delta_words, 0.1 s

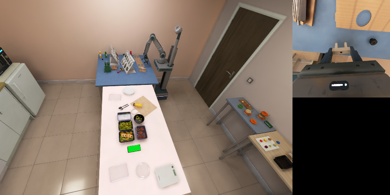R 192 1349 2301, 28 95 15, -47 0 88, 56. Base. Camera 1430, 9 72 69, 99 -13 0

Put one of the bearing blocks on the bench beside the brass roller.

R right 0 tipaway 0 close 10 B504500500
